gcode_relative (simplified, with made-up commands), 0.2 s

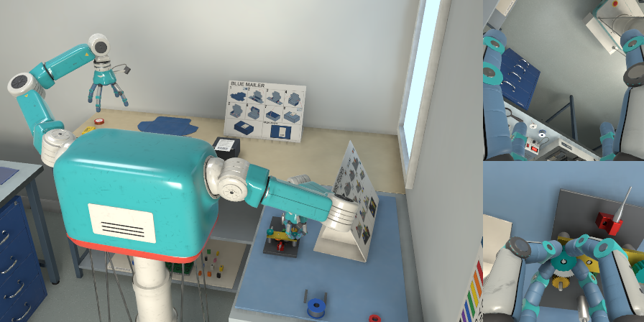R 319 -427 73, -1 0 -100, 52 85 0, 18, tips 0 -11 120, 12 0 120, 0 20 122, -19 0 123. L 414 309 486, 0 0 -100, 0 -100 0, 126, tips 0 73 123, 73 0 123, 0 -73 123, -73 0 123. Base. Camera -1081 -575 1175, 84 21 -49, 24 -97 0

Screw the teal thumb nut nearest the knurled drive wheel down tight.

T1 G91 G1 X0.0 Y0.0 Z0.0 A0.0 B0.0 C0.0 S2.8
T1 M100 (thumb) -0.5 -10.2 8.1
T1 M100 (index) 13.5 -0.5 13.5
T1 M100 (middle) 0.5 16.5 17.0
T1 M100 (ring) -17.8 0.5 18.6
